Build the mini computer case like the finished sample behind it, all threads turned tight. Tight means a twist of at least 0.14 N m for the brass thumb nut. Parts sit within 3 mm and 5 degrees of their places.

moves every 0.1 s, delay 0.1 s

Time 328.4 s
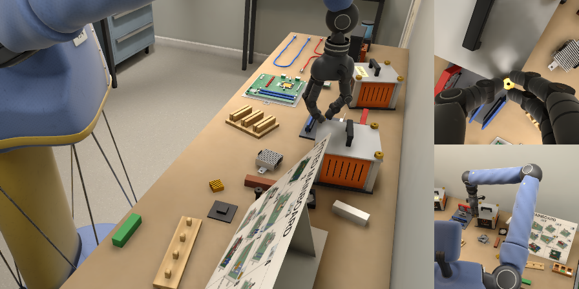C535 R577631478501600500400501498006t500484676i515513677m485512676e519505393

R498500501500551501500
R497500501500550500500
R497500501500550500500t500506498i500497499e504516495
R497501501500549500500t500504499i500499499m500499500
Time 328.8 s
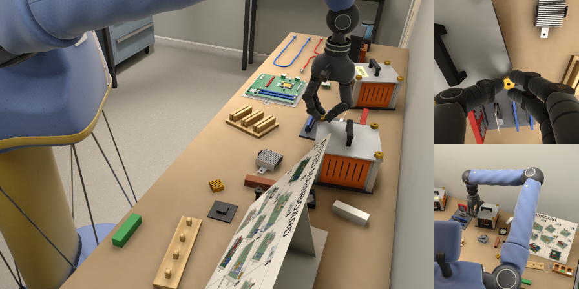C535 R577631477501600500425501566005t500485675i515513677m485512676e521512389

R497500501500549500500t500502500m500501501
R497501501500549500500e503515496
R497501501500550501500
R497500502500550500500
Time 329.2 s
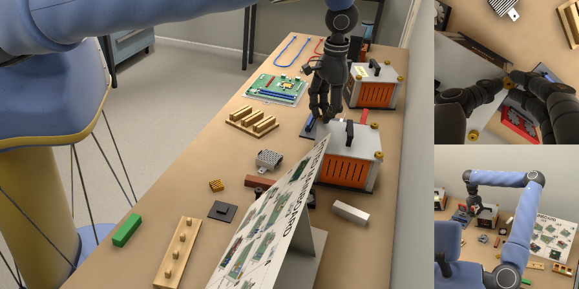C535 R577631477501600500488500599007t500484676i515513677m485513677e522517387

R497501502500550500500i500499500e503515497
R498501502500550500500t500504498i500498500m500498499
R498500502500550500500
R498500503500549500500t500503499e503513498
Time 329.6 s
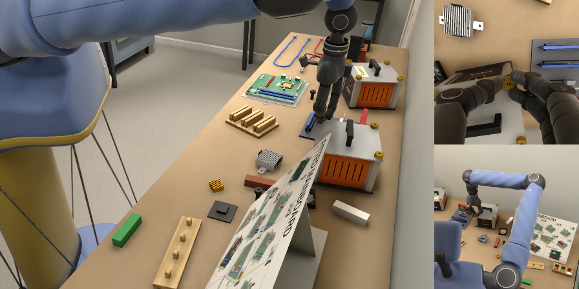C535 R576631477500600500558500582007t500485676i515513677m485514677e523522386

R498501502500547500500m500498500
R498501503500545500500e501502501
R499501502500539500500m500498500e499492503
R499500502500524500500t500500499i500501500m500501500e498488503
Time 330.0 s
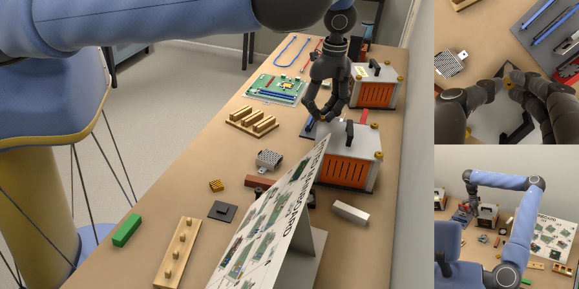C535 R576631478500600500597500526006t500485676i515513677m485514677e523525385

R499499502500504500500t500496501i500505501m500505501e498484506
R499500501500480500500t500494501i500507501m500506501e497482506
R500499500500462500500t500494501i500507501m500506501
R500499500500454500500m500504500e498489504
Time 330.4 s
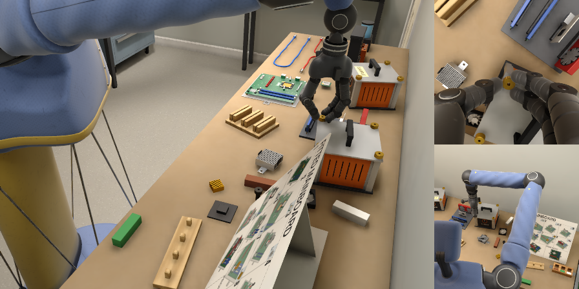C535 R576631478500600500599500517013t500481676i515517678m485517678e522518387

R500498501500451500500m500502500
R499498501500450500500e498487506
R500499501500449500500
R500498501500450500500i500499500e498488506
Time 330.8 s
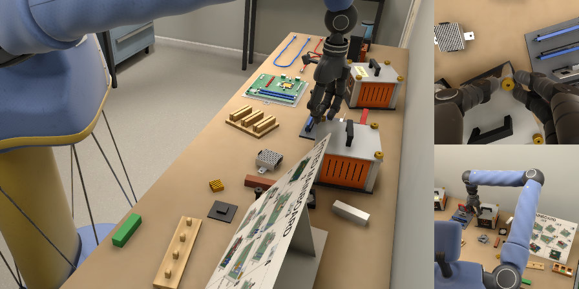C535 R576631477500600500564500577021t500478677i515521678m485521678e521512389

R500499500500452500500
R500498501500455499500
R500499501500455500500
R500499502500453500500
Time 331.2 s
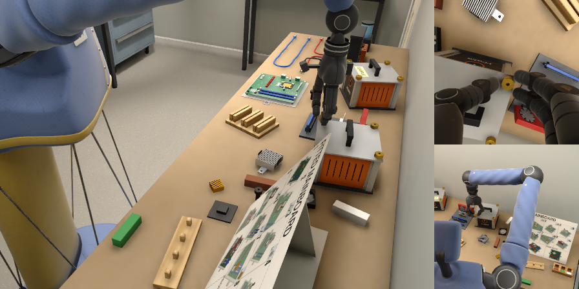C535 R577631477500600500499500600021t500478677i515520678m485521678e520507391

R500498502500451500500
R499498502500450500500
R499498502500450500500e498487510
R499498502500449499500
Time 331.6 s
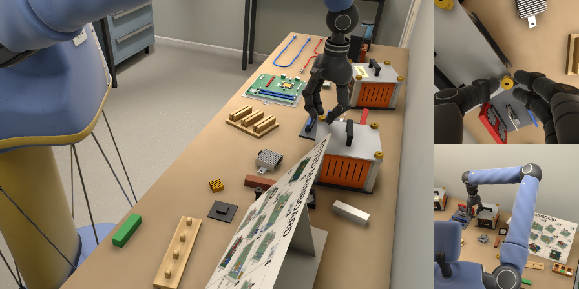C535 R577631478500600500435500576020t500478677i515520678m485521678e519503394

R499498502500449499500
R499499501500449500500e497486512
R499498502500449500500
R498498502500448499500
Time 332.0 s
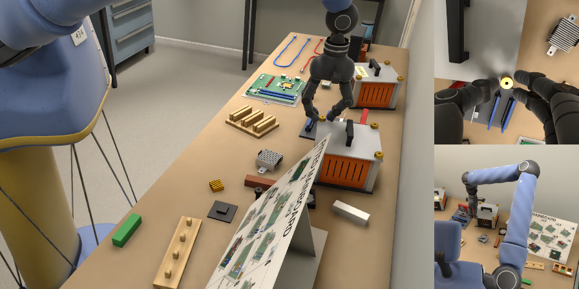C535 R577631478500600500401500511020t500478677i515520678m485521678e517496398

R498499502500448499500e496485515
R498499501499448500500
R498498502499447500500
R498498501500447500500e495486515
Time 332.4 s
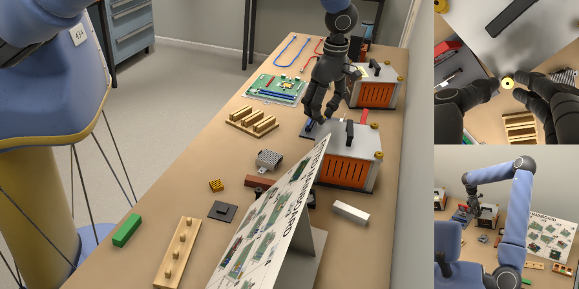C535 R577631478500600500421500439020t500478677i515520678m485521678e515488405

R498498500500448500500
R498498501500447500500
R498498501500447500500e495485518
R498499501500448500500
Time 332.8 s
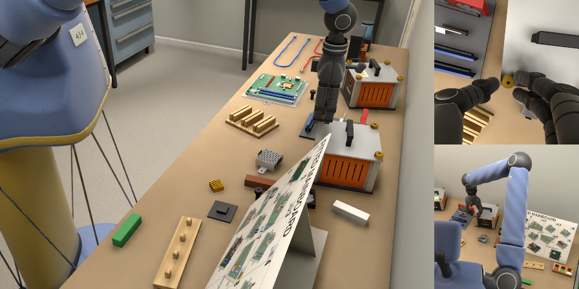C535 R576631478500600500487500401020t500478677i515520678m485521678e512481411

R498499500500450500500
R498499500500451500500e497494511
R499498500500451500500e499499504
R499498500500452500500e501502500
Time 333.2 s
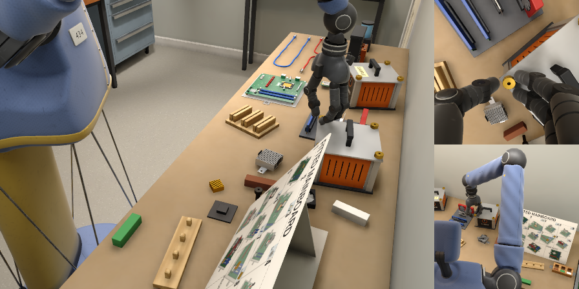C535 R576631478500600500558500418020t500478677i515520678m485521678e509475418

R499499500500463500500e503503499
R499499500500482500500
hold
hold
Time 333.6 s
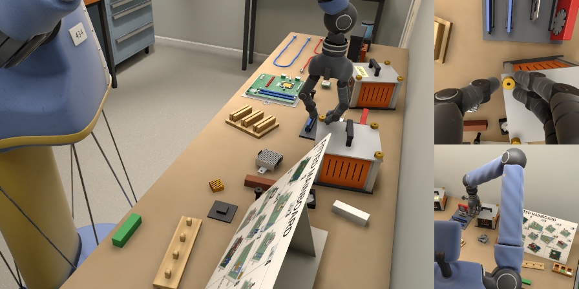C535 R576631478500600500591500458020t500478677i515520678m485521678e509474418

hold
R498499502500499500500t500505500i500495500m500495500e503506497
R498500502500498500500e505509493
Rt500505500i500495500m500495500e506511491
R499499501500502499500t500501499i500499499m500499499e506511490
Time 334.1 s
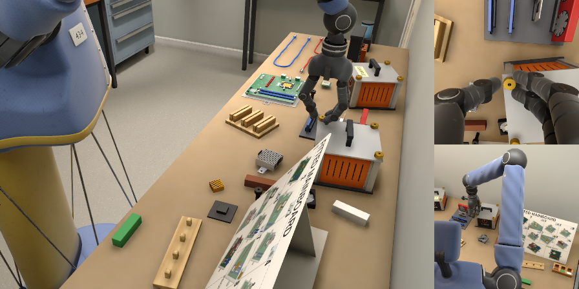C535 R575631478500600500591500459014t500481677i515517678m485518678e509476417

R499499501500507500500t500504498i500497498m500497498e507515486
R499498501500514500500t500507497i500495498m500495498
R499499501500529500500
R499498502500543500500i500495499
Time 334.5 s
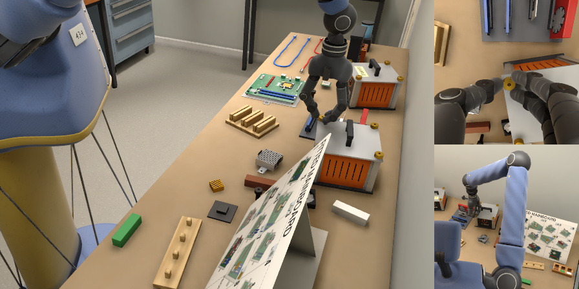C535 R576632478500600500587500450009t500484676i515516677m485516677e511480412

R499499502500550500500t500507498i500494498m500495499
R500499501500552500500t500507497i500492497m500494498
R500499501500552500500t500509497i500491497m500493498
R499498501500552500500e508519489
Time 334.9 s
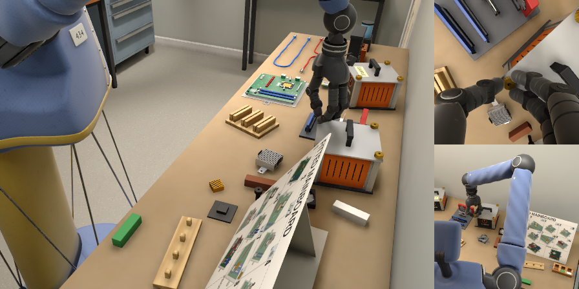C535 R576631479501600500535500406008t500485676i515515678m485514677e514487405

R499499501500552500500t500509496
R499499501500552500500i500493497m500496498
R499499501500551500500t500508496
R499499501500551500500e506518493
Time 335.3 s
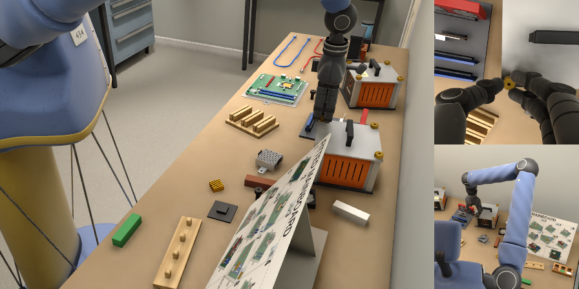C535 R577631478501600500461501408007t500484676i515515678m485513677e517495399

R499499501500552500500
R498498501500552501500
R498499500500551501500e506519492
R498499500500552500500
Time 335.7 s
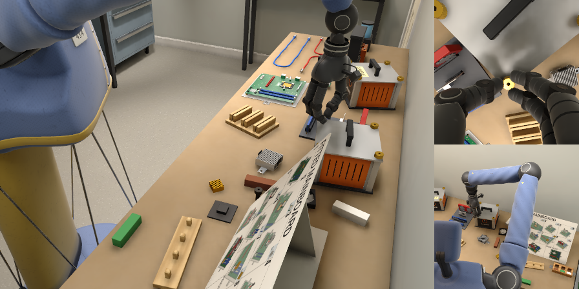C535 R577631478501600500408501460007t500484676i515514677m485513677e519502395

R498498501500552500500t500510496
R498499501500551500500e505517494
R498499501500551500500
R497499501500550500500
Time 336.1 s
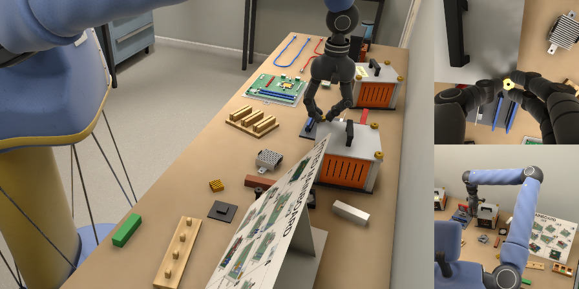C535 R577631478501600500406501534007t500484676i515514677m485513676e520509391

R497499501500550500500e504516496
R497499501500550501500
R497498501500550501500
R497499501500549500500e503515496
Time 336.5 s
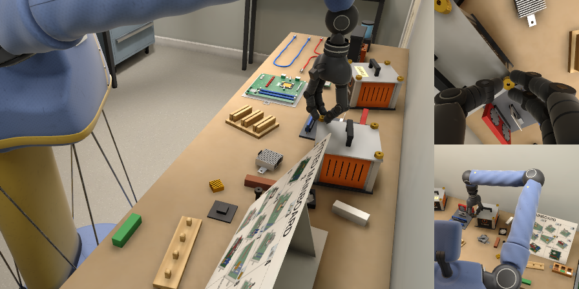C535 R577631477501600500453501588007t500484676i515514677m485513676e521515388

R497499502500549500500
R497499502500550500500e503513498
R497499502500549500500
R498499503500550500500
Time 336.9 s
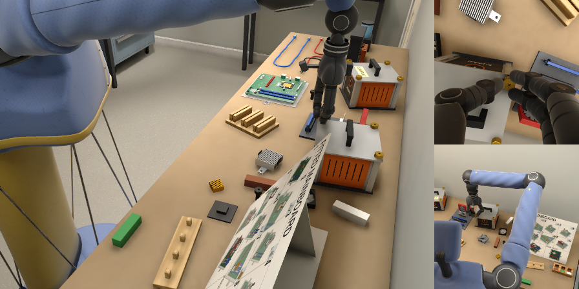C535 R576631477500600500524500597006t500485675i515513677m485514677e522520386

R498499502500549500500e503514498
R498499503500549500500
R498499503500547500500e502511498
R498499502500546500500e500501500
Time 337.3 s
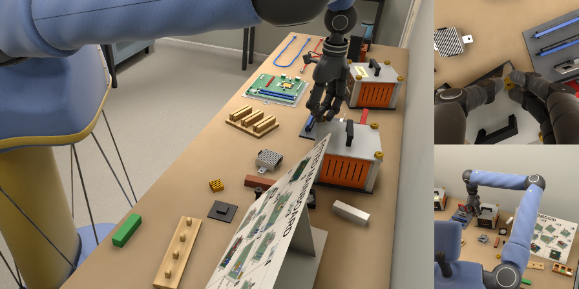C535 R576631477500600500582500557006t500485675i515513677m485514677e523525385

R499499502500540499500t500506498i500496499m500497499e499491503
R499499502500524499500t500501500i500499500m500499500e498488503
R499498501500503500500t500499500i500501500m500501500e497485503
R499499501500480500500t500498500i500502500m500503500e497483505
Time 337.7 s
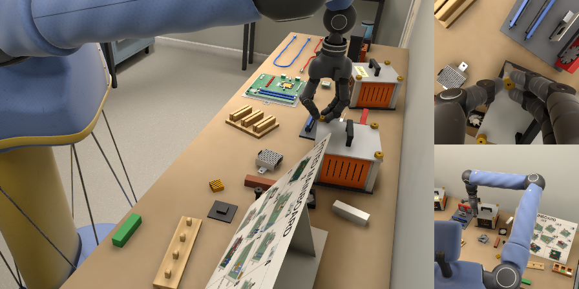C535 R576631478501600500600499506007t500485676i515514677m485514677e523522386

R500499501500463500500t500497500i500503500m500503500
R500499500500455500500e498489504
R500498500500451500500m500502500
R500498501500450500500m500501500e498488505
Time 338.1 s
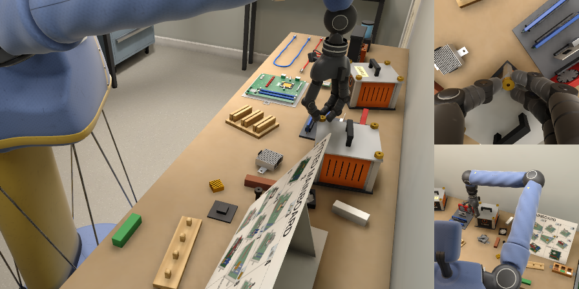C535 R576631478500600500587500549013t500481676i515517677m485517677e522515388

R500499501500449500500
R500498501500450500500e498488507
R500499500500451500500
R500498501500455500500t500501499
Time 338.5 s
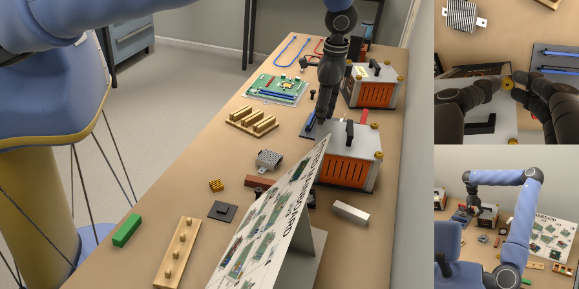C535 R576631477500600500531500595015t500481676i515517677m485518677e520509390

R500498502500456499500
R500499502500454499500
R499498502499451500500
R499498502499450500500
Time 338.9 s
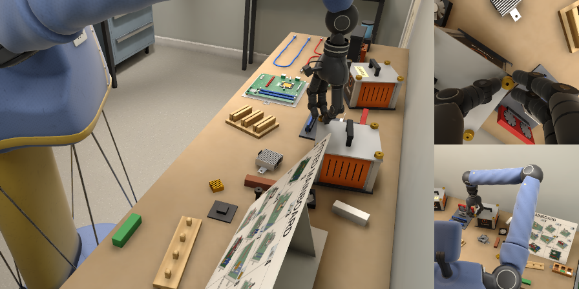C535 R577631477501600500466500594014t500481675i515517677m485518677e519505392

R499499502500450500500
R500499502500450500500e498487511
R499498502500449500500
R498498503500449500500e497485512
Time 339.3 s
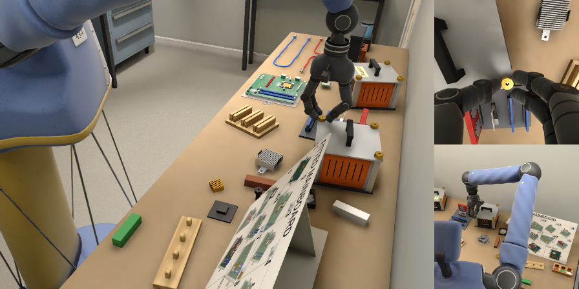C535 R577631478500600500411500546015t500481675i515517677m485518677e518499396

R499499502500449499500
R499499502500448499500t500502500e496485514
R498498501500447500500
R498498501500448500500
